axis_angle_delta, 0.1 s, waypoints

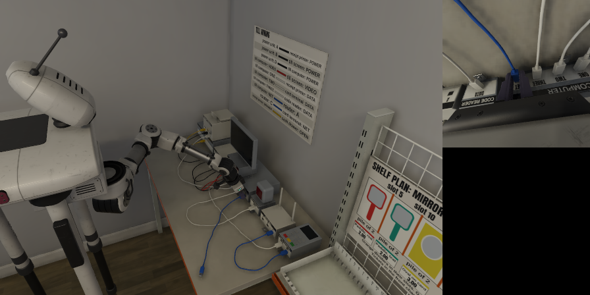R 819 131 833, 41 -1 -91, 0 100 -1, 14. Base. Camera 280 -862 1850, 33 77 -55, 92 -39 0

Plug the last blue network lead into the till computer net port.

position: 1.4 0.0 0.1; rotation: 0.42 -0.91 -0.03 1.1; gripper: 0.0
base: 0.0 0.0 0.0
